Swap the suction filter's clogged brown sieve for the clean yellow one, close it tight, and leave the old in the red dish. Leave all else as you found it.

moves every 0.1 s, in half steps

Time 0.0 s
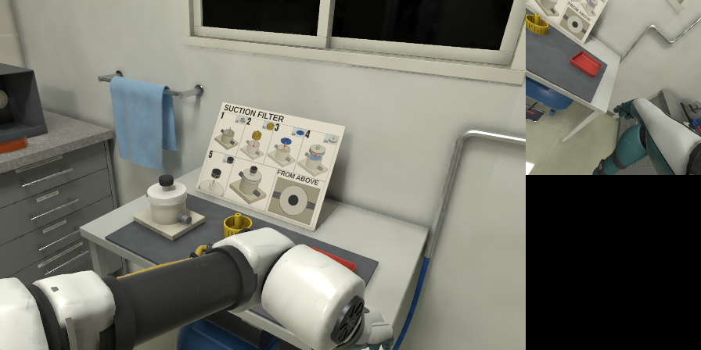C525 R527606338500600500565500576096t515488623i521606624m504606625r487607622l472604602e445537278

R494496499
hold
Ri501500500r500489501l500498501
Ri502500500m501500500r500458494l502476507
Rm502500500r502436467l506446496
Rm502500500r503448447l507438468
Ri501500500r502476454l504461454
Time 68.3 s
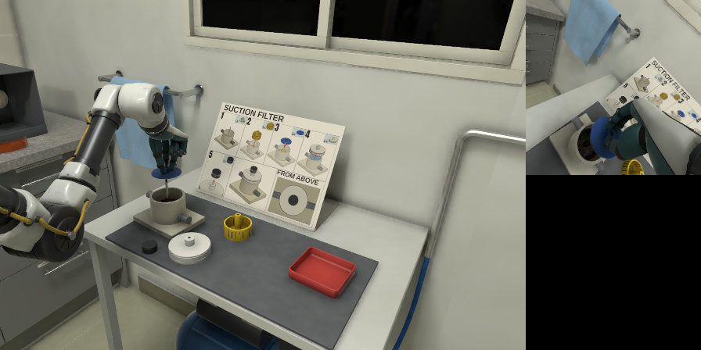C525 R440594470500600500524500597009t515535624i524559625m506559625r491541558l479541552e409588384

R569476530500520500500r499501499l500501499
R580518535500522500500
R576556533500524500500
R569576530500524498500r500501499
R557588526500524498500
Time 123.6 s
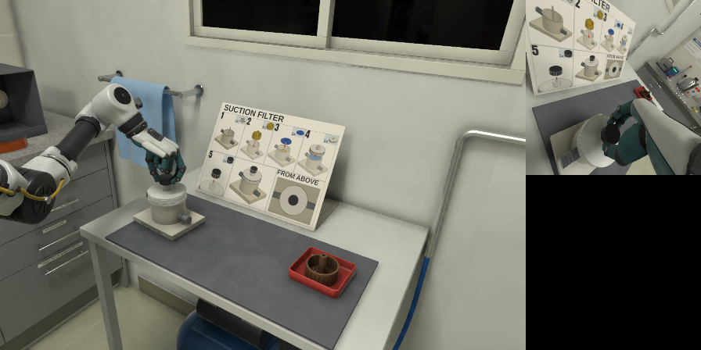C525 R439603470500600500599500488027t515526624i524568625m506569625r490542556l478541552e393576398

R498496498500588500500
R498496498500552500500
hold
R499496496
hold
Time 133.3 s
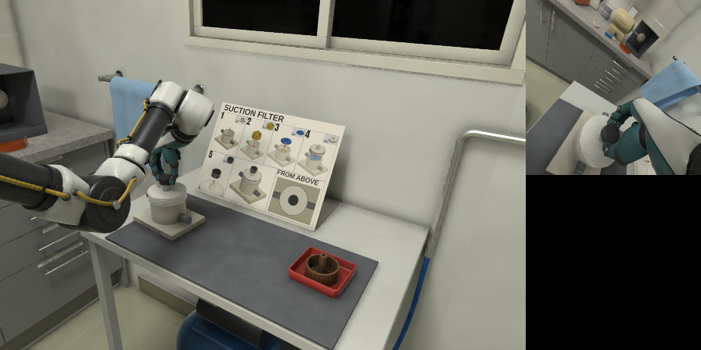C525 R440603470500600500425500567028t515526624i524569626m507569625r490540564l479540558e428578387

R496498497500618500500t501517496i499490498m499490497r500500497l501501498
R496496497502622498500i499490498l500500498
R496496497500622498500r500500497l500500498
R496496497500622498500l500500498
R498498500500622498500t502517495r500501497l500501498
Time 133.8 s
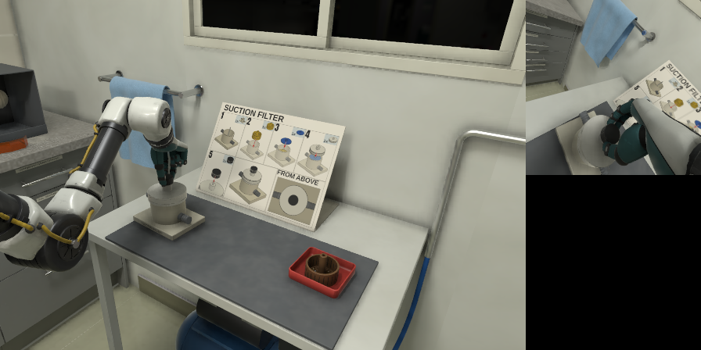C525 R439603469499600500518500598027t514526624i524568625m506569625r490540560l479540554e409591380

R498498498498620498500
R498496498498620500500r500501498l500501498
R498496500498620500500
R498496500498622498500r500501498l500501498
R498496498498622498500
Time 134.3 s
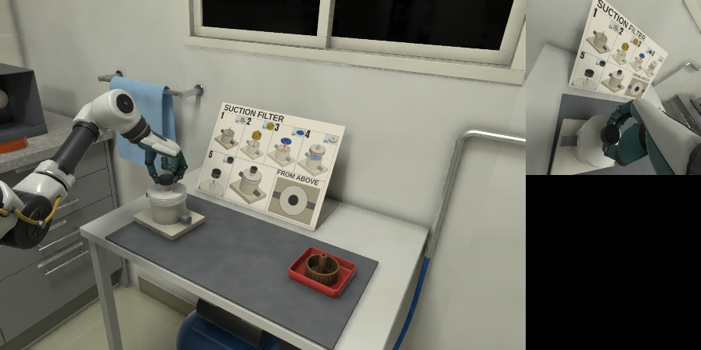C525 R439603470499600500589501545027t515526624i524568625m506568625r490541557l478541552e393584390

R498496498498620498500
R498496498500614498500r499501499
R498496498500576498500
R499494496500534498500
R499494496500508500500
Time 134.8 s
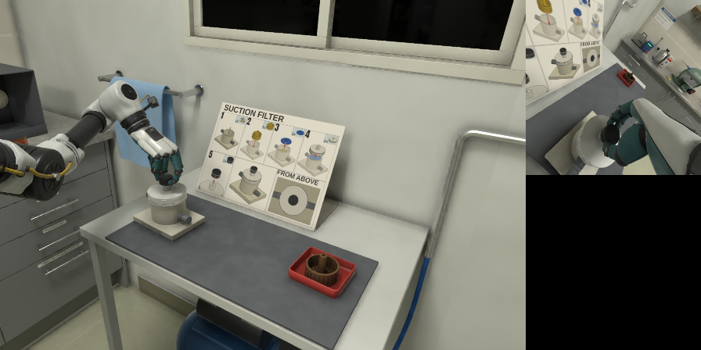C525 R439603470500600500592500462027t515525624i524567625m506568625r490543556l478542551e395570403

hold
hold
R498496498500498500500t501510498i499496499m500496499
R498496498500496500500t500501500i500499500m500499500
R498496498500492500500t500498500i500502500m500502500
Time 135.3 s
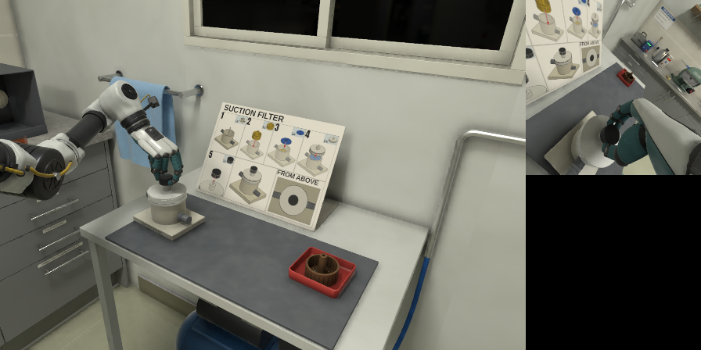C525 R439603470500600500593500462029t515524625i524568625m506568626r490543556l478542551e395570403

R498496498500482500500t500496500i500504500m500504500
R498498498500446500500t500495500i500506500m500507500r500499502l500499501
R496498497500410500500m500505500r500499504l500498504
R497498495500388500500t500498500r500498508l501497504
R496494497502380500500i499501500l501499505
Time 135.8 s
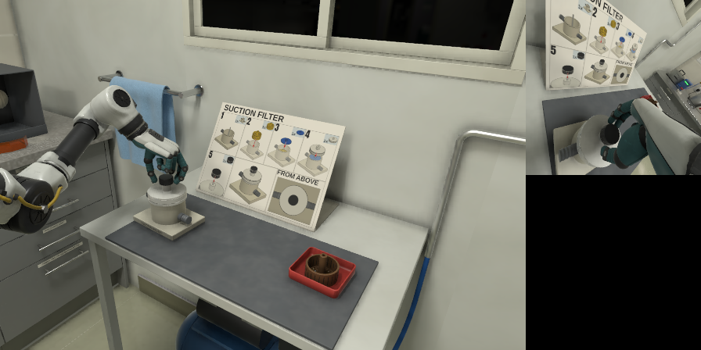C525 R439603469499600499597501524040t515519625i524574626m506574626r490541561l478539555e393581393

R498496498502378500500r500500504
R500496498502378498500r500500502l500500503
R500498498500378498500t500501500r500500502
R498496498500376500500l500500502
R498496500500376500500r500500502
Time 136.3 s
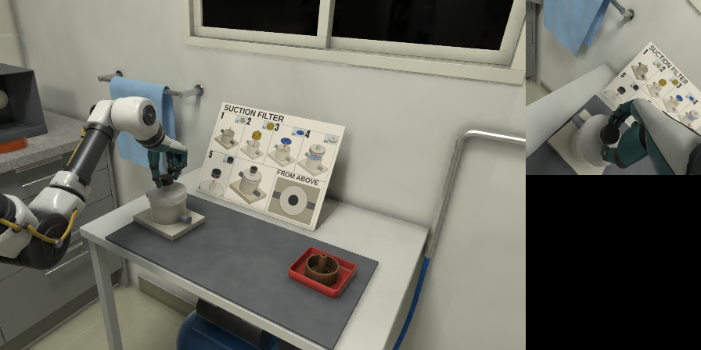C525 R439603469501600499528501596040t515519625i523574626m506574626r490540565l478539558e404591382

R498494500502376502500r500500501l501500501
R498496498500376502500
R498496498500378502500
R498496498500378502500
R498494500499382504500
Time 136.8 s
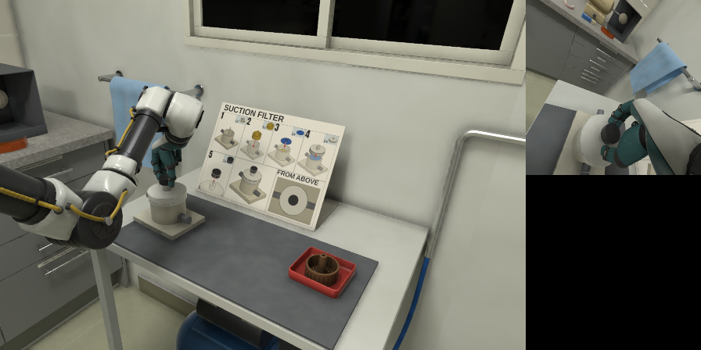C525 R440604469502600500439501579040t515519625i523574626m506574626r490540566l479539559e426582384

R498492500499420504500
R498492498500462502500
hold
hold
hold
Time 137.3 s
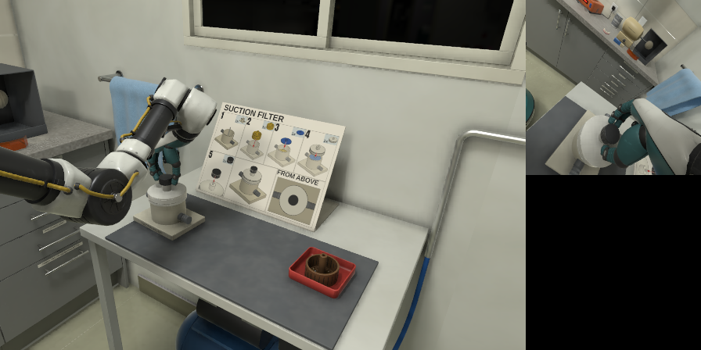C525 R440603469500600500415500552040t515520625i523574626m506574626r490540566l479539559e429575391

hold
R498498500500502500500t500505500i500495500m500495500
Rt500506500
R496498497500504500500i500495500m500495500
R496498497500504500500t500505500i500500499m500499500
R498498498500508500500t500501500i500498500m500499500
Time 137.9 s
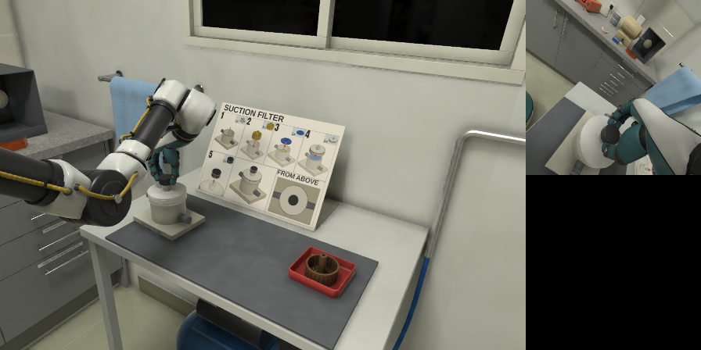C525 R439603470500600500416500554031t515524625i524570626m506570626r490540566l479539559e429575390

R498496498500520500500t501507498i500496499m500496498r500500499
R498498498500556500500t501513496i499492498m500492497r500500497l500500497
R498498498500594500500t502517495i499490498m500490497
R496496497500616498500r500500497l501500497
R496496497500622498500t501515496r500500497l501501498
